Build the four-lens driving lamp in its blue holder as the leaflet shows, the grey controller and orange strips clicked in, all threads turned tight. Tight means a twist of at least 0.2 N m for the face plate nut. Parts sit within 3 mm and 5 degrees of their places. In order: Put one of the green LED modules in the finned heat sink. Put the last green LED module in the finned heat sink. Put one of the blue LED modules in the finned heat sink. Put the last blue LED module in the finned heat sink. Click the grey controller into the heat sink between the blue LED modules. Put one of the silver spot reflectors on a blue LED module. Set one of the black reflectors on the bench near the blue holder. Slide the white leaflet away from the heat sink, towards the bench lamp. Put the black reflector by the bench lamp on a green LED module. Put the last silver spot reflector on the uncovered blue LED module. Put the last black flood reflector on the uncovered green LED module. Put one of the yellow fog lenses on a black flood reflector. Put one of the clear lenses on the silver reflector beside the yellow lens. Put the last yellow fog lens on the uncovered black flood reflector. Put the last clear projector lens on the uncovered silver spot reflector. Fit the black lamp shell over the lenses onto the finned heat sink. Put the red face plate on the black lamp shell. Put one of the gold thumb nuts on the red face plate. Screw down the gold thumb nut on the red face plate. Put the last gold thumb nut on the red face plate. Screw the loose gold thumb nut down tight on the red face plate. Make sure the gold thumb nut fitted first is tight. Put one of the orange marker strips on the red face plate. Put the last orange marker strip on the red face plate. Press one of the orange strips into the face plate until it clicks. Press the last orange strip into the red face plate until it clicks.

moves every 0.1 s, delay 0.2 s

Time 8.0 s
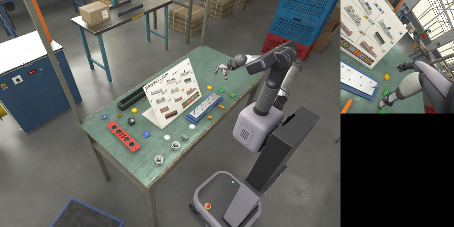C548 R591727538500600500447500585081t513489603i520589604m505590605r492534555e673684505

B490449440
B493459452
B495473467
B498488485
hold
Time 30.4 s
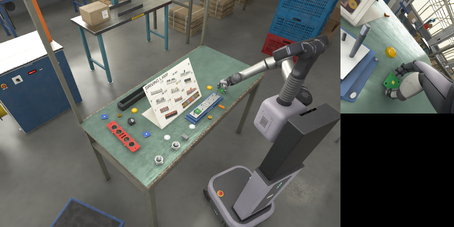C548 R600780564499600501448499585035t512512604i520560605m505560605r492534551e670690528

R499495500
R499489500
R499476499r500501499
R500465498500500499500
R500453499e511471491
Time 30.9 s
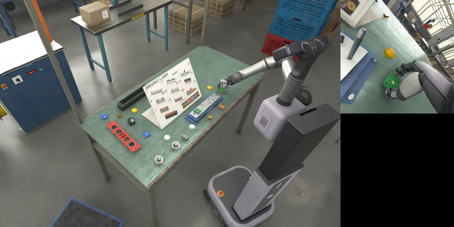C548 R600778565499600501448499585035t512513604i520560605m505560605r492534549e670690528

R498448497500499499500r500501499e511471490
R492449489499497500500
R483457477499493500500
R475472466500490500500
R468486458500487499500
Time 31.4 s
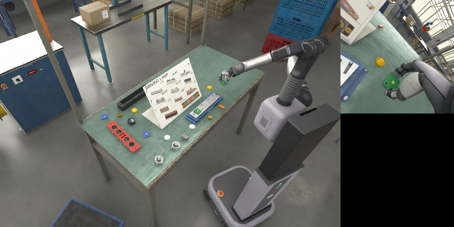C548 R598759563500600500446499584034t512513604i520560605m505560605r492536547e674678524

R465495455500486499500
R465500454500486500500
R467507457500487500500e477503500
R472516462500489500500
R480526473499492500500
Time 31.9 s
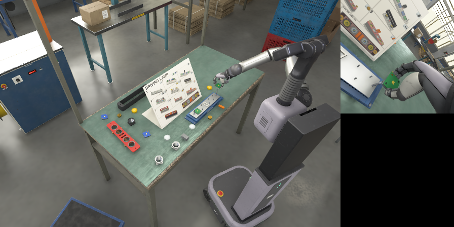C548 R585754546500600501431500572034t512513604i520560605m505560605r492536547e668672522

R489531485
R496529494499498501500
R499521498
R500511499
hold
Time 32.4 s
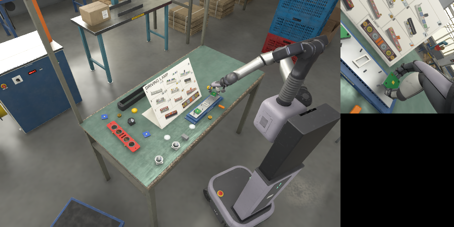C548 R578765537500600499425500566034t512513604i520560605m505560605r492536547e659678524

hold
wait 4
R499500499501501500500
R499501499
R499503499501502499500
R499503499501502499500
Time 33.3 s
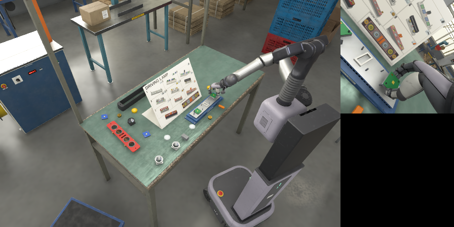C548 R578767537499600500425500566034t512513604i520560605m505560605r492536547e659681524

R500504499
R500504499
R500504499
hold
hold
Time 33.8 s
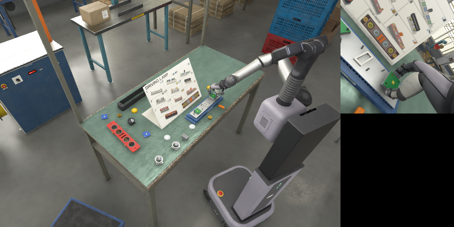C548 R578769537500600501426500567034t512513604i520560605m505560605r492536547e658682524

hold
R500502499
R500505499
R500507499
R499507499
R499505499
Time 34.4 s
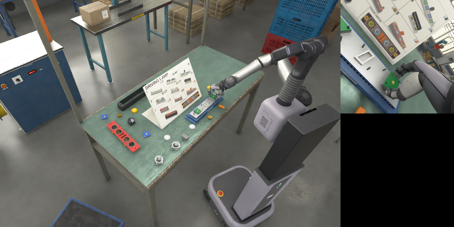C548 R578770537500600501426500567034t512513604i520560605m505560605r492536547e657683525

R500503499
hold
R500500499
hold
Rt502520496i499491498m499491497
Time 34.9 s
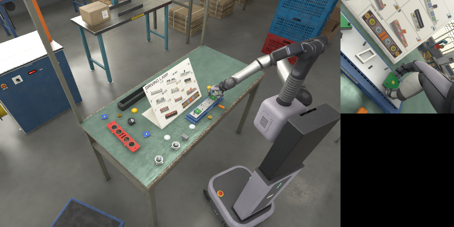C548 R578772537500600501426500567034t512513604i520560605m505560605r492536547e657684525

Rt501507499i500497499m500497499
Rt500499500i500501500m500501500
Rt500498500i500502500m500502500
Rt500497500i500503500m500503500
Rt500496500i500504500m500504500
Rt500495500i500509500m500510500r500499504
Rt501499500i500510500m500510500
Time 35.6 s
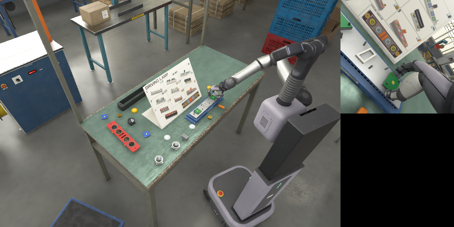C548 R578772537500600501426500567040t512509604i520562605m505562605r492536547e657684525

Ri500509500m500509500r500499505
Ri500502500m500503500r500499504
Rt500501500i500498500m500499500r500499504
Rt500501500m500497500
hold
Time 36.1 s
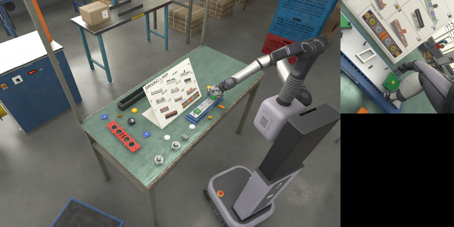C548 R578772537500600501426500567053t513507604i520572605m505573605r492534553e657684525

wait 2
R500493499
R500485499
R500470499
R501456499
R506446501500503500500
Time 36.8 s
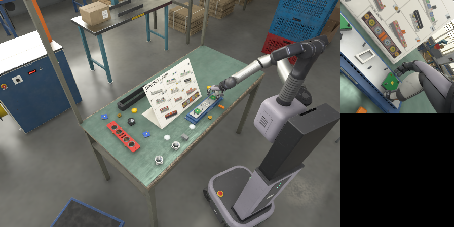C548 R578771537500600501426500567050t513508604i520570605m505570605r492533555e657683525

R514444503499506500500t500498500i500502500m500502500
R528459507499512500500e532476491
R540476511499517500500e536486494
R548492513500521500500e536494497
R550497515500523500500e535496496
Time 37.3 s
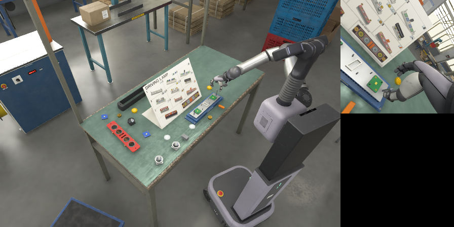C548 R583750538500600500431500572052t513507604i520572605m505572605r492533555e665670520

R550499514500523500500e534498495
R551499514500523499500e534499494
R551500514500523499500
R551500514500523499500
R550500514500523500500
